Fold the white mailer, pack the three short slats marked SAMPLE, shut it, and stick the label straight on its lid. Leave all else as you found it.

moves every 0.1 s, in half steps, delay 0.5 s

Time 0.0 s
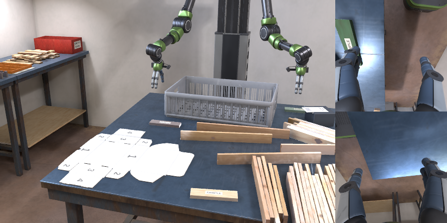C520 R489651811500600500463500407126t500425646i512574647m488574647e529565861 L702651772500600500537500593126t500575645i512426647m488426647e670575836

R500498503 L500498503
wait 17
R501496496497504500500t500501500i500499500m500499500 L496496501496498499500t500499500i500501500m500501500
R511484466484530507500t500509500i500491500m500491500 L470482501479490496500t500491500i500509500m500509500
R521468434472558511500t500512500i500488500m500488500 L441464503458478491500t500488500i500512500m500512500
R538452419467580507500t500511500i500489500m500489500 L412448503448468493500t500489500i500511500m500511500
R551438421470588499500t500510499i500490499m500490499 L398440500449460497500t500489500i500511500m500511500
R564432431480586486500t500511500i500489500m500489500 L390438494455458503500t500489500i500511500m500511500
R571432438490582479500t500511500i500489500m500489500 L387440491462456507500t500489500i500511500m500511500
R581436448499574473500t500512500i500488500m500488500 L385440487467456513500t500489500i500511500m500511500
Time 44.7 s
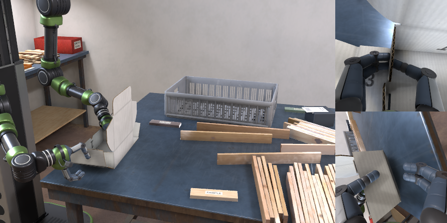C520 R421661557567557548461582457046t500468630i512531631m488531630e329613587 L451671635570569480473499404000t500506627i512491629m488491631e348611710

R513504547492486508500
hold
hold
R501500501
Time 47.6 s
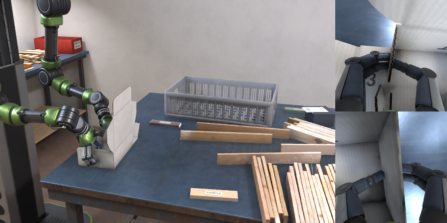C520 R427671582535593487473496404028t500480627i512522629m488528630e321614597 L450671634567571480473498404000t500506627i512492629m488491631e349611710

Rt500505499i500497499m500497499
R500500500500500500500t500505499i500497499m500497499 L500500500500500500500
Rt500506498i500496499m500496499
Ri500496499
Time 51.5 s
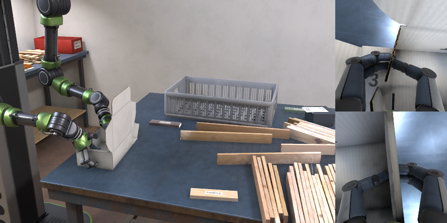C520 R426673579547586483472497404009t500489627i512515628m488516627e314613600 L450671634566572480473498404000t500506627i512493629m488490631e349611710

Rt500507495i500489497m500494499
Rt500506497 Lt500489493m500515490
R497528503503494492500
hold
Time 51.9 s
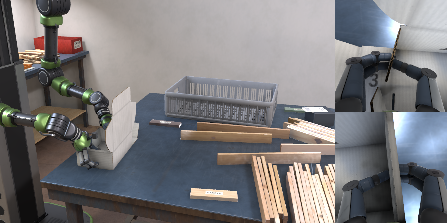C520 R427674579552584481471497404008t500491626i512515628m488516627e312613600 L450671634567572480473498404000t500506627i512493629m488490631e349611710

Rt500505496
R497530503t500505497i500490497m500495499
R497534503503494489500t500504497
R494540503501494487500
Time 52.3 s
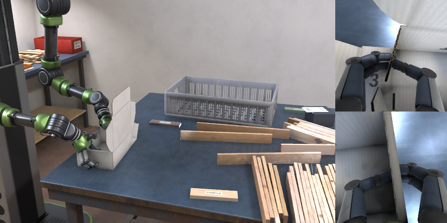C520 R427674579552583479469495405004t500494624i512515628m488516627e312613600 L450671634567572480473498404000t500506627i512493629m488490631e349611710

R494540503501494487500i500491498m500496500
hold
hold
Ri500490497m500495499
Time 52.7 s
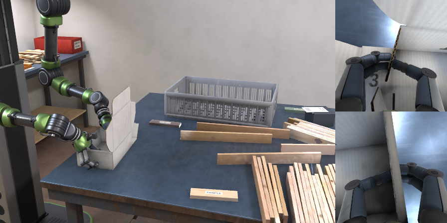C520 R427674579552583479470495405004t500494624i512515628m488516627e312613600 L450671634567572480473498404000t500506627i512493629m488491631e349611710

hold
R494534503503494489500 Lt500491495i500508496m500511493
R496532501496496493500 L500504500t500497499i500503499m500504498
R497528500490498496500 L500494500500500506500t500501500i500499500m500499500
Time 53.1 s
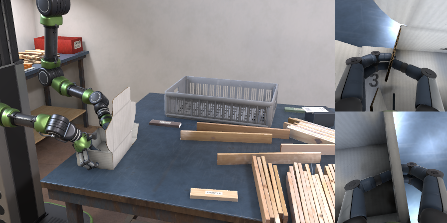C520 R427675579553582478469495405004t500494624i512515628m488516627e312613600 L450671634567572480473498404000t500506627i512493629m488490631e349611710

R497524500492498497500 L496466499507498527500t500502500i500498500m500498500
Rm500495499 L490432501517496551500t500503499i500497499m500497499
Rt500506498i500489497m500494499 L472402514521496564500t500504499i500496499m500496499
L452398534521496569500t500514501i500487500m500489499
L458416562514500571500t500519502i500480501m500483499
L479440586504502566500t500519502i500482501m500484499
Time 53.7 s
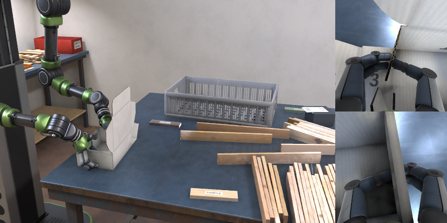C520 R427675579552581474468491406004t500495623i512515628m488516627e311613600 L450671635566572480472498404000t500507627i512493630m488489632e349611710

L506468610493500549500i500488501
L524488623486496528500m500495500
L530518617480494514500
L527544600479492507500
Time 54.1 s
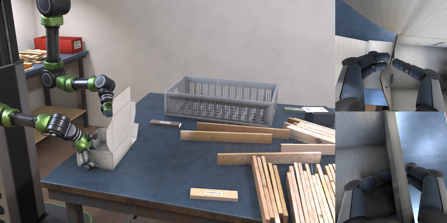C520 R427675579553581473468489406003t500494623i512515628m488515627e311613600 L445657637538592488475498403010t500513627i512487629m488485631e355613705

L517582562477492506500
L507606521476492504500
L494600472476494504500
Rt500505499i500490497m500495499 L485572439479498501500
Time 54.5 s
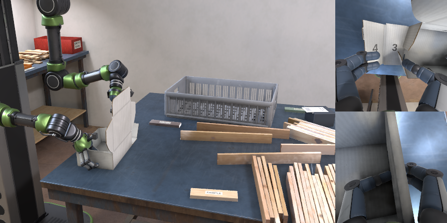C520 R427675579553581473469489406003t500495623i512515628m488515627e311613600 L443650654508599486477489403044t500531629i512470630m488469630e361614699

L482540425484498501500
L482514428490498501500
L485484436494496500500
L487458445497494500500
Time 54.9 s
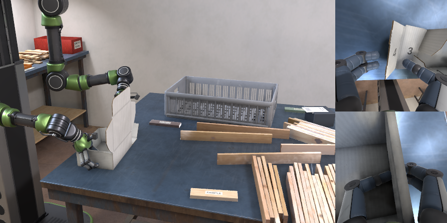C520 R427675579553581473469489406003t500495623i512515628m488515627e311613600 L447662667505596472482474405045t500531629i512469630m488469630e361614698

L492440452499492499500
L492434455500490500500m500502500
L492434452497490500500m500506499
L490436448494488500500m500509499
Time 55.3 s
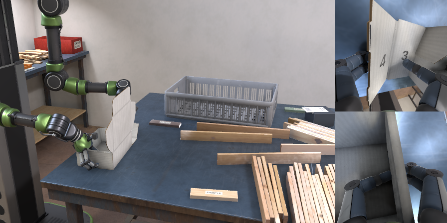C520 R427675579553581473469489406003t500495623i512515628m488515627e311613600 L444671656504593462484463408045t500531629i512469630m488469630e360614698

L489444441493488501500m500509498
L489450438493488501500m500507499
L489460438492490500500m500506499
L490468450489490500500m500501500
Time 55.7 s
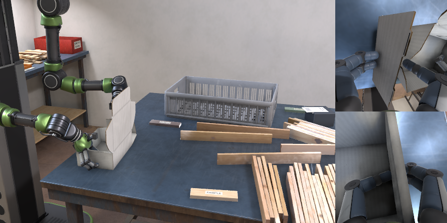C520 R427675579553581473469489406003t500495623i512515628m488515627e311613600 L442662647506592462488463408049t500531629i512468631m488462632e356613700

L504482504479486499500m500498500
L521492566467480499500m500496501
L534498619455474494500
L538500640445470490500
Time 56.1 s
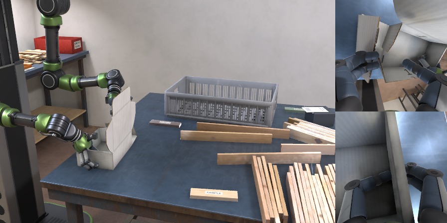C520 R427675579553581473469490406003t500495623i512515628m488515627e311613600 L440652637508591460494460408045t500531629i512469631m488471630e355613702

Rt500504499 L537516644441466486500
L535530634445464484500
L525528591465472487500
L514516545
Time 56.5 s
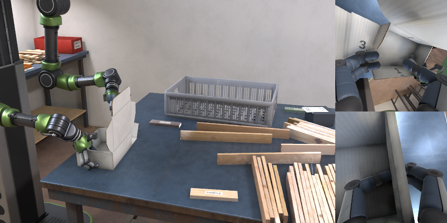C520 R427675579553581473469490406003t500495623i512515628m488515627e311613600 L440647636512586451502450413045t500531629i512469631m488471630e351612702

hold
L501502501500500500500
hold
hold
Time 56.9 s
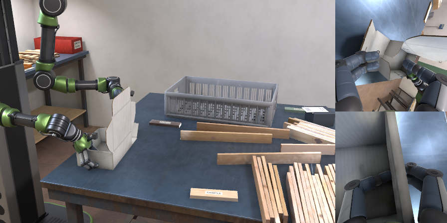C520 R427675579553581473469490406003t500495623i512515628m488515627e311613600 L447649660529563428512423437046t500531629i512469631m488469631e346611694

L500500497
hold
L493496482510508504500
L483492452530524513500
L468492422549538518500
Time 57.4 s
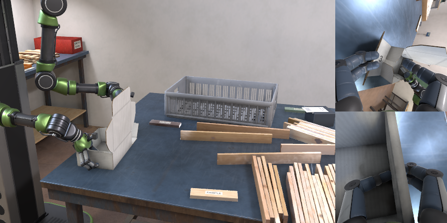C520 R427675579553581473469489406003t500495623i512515628m488515627e311613600 L449650666535557426513418444046t500531629i512469631m488469631e347612692

L453496400559548520500
L448512397561552518500
L448532405557554517500
L456554422548550511500
L463570441537546506500
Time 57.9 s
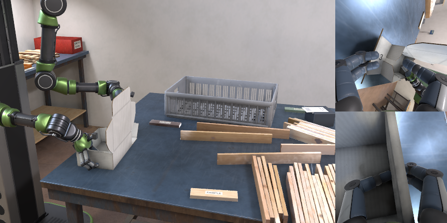C520 R427675579553581473469489406003t500495623i512515628m488515627e311613600 L447650661527566430512425435046t500531629i512469631m488469631e347612695

L472564443524534501500
L477542429511520500500
L479518417
L480502412494502500500
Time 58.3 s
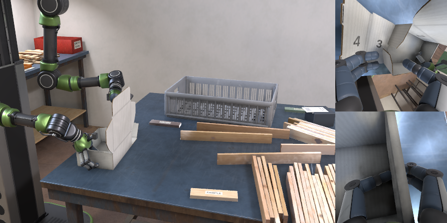C520 R427675579553581473469489406003t500495623i512515628m488515627e311613600 L438652646502587451497451413046t500531629i512469631m488469631e352613700

L470498422490500501500
L460498435489500503500
L455500455489500503500
L458502472490500504500m500501499
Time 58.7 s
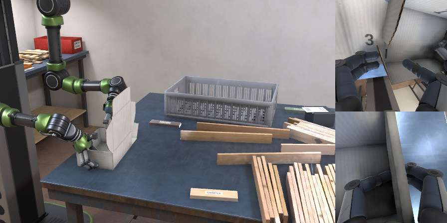C520 R427675579553581473469489406003t500495623i512515628m488515627e311613600 L432663636491594468477467408046t500531629i512469631m488469631e361614700

L470502484493500501500
hold
L506500503500500500500m500501500
L530500513504500499500
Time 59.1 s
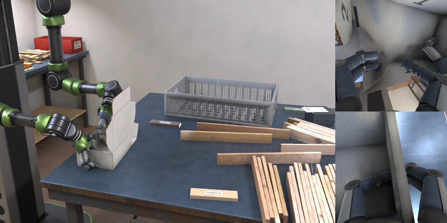C520 R427675579553581473469489406003t500495623i512515628m488515627e311613600 L427663621491593465477464410046t500531629i512469631m488468631e362614700

L545500531510500499500
L551502554514498497500
L544498569517498497500
L530488575520500494500
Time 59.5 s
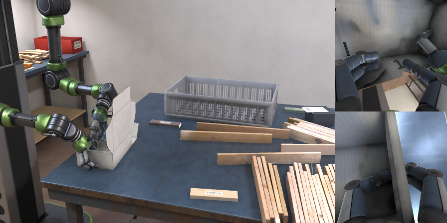C520 R427675579553581473469489406003t500495623i512515628m488515627e311613600 L421663618490591461477459412046t500531629i512469631m488469630e360613702

L524468566523500492500
L523442554524500487500
L532430552524500484500
L544436564525500480500
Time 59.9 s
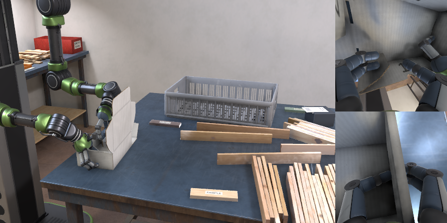C520 R427675579553581473469489406003t500495623i512515628m488515627e311613600 L427663623491593465477464410045t500531629i512469631m488470630e362614700

L542456562520498483500
L527478541513498490500
hold
hold
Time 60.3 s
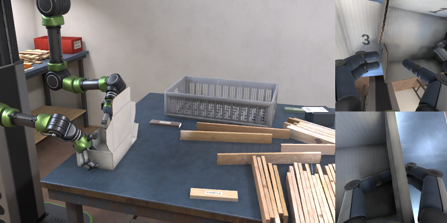C520 R427675579553581473469489406003t500495623i512515628m488515627e311613600 L433659635495597477476476406045t500531629i512469631m488470630e362614700

hold
hold
hold
hold
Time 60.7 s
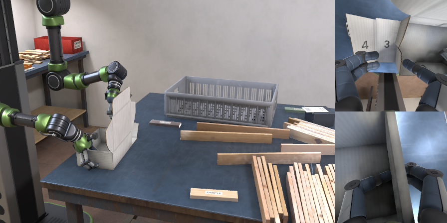C520 R427675579553581473469489406003t500495623i512515628m488515627e311613600 L439650646505599488475490404045t500531629i512469631m488470630e363614700

L503502497
L504504496
hold
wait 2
L520500551493498499500
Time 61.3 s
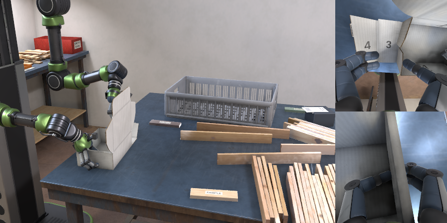C520 R427675579553581473469489406003t500495623i512515628m488515627e311613600 L440649646505599489475491404045t500531629i512469631m488470630e363614699

L537504602487494499500
L541518623483492500500
L534542605480492503500
L521578564479492504500
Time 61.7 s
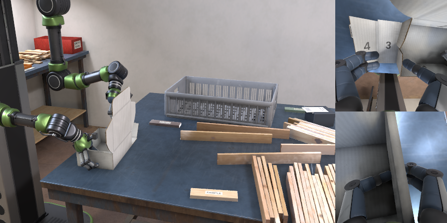C520 R427675579553581473469489406003t500495623i512515628m488515627e311613600 L440650646505599489475491404045t500531629i512469631m488470630e363614699

L508604520476492504500
L493598473476494504500
L485572439477498503500
L480540426484498501500
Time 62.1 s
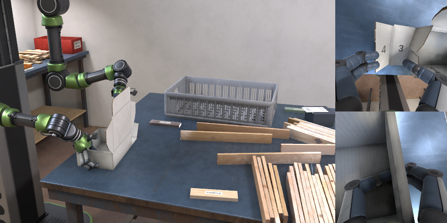C520 R427675579553581473469489406003t500495623i512515628m488515627e311613600 L446652661506598481478483404045t500531629i512469631m488470630e362614699

L482514428490496501500
L485486436496494501500
L487460445497494500500
L492444452499492499500
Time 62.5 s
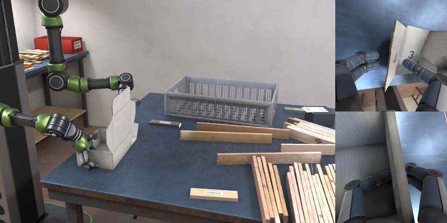C520 R427675579553581473469489406003t500495623i512515628m488515627e311613600 L447668664504594467482468407045t500531629i512469631m488470630e362614698

L492436455499492499500m500502500
L490436450497490500500
L490438445496490501500m500508499
L487446439493488501500m500511499
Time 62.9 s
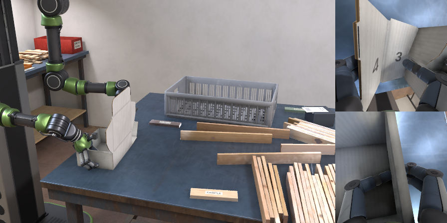C520 R427675579553581473469489406003t500495623i512515628m488515627e311613600 L443668650504592462485463408047t500531629i512469631m488467631e359613699

L486452435493488501500m500511499
L487460436492488500500
L492468449487488499500m500506499
L504482504479486499500m500504500
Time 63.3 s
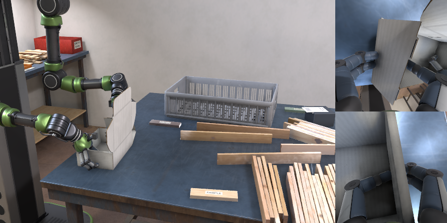C520 R427675579553581473469489406003t500495623i512515628m488515627e311613600 L442658644507592462489463408049t500531629i512468631m488462631e357613700

L521492566467480499500
L534498616453474496500m500501500
L539500639443470491500
L539514644441466486500m500498500
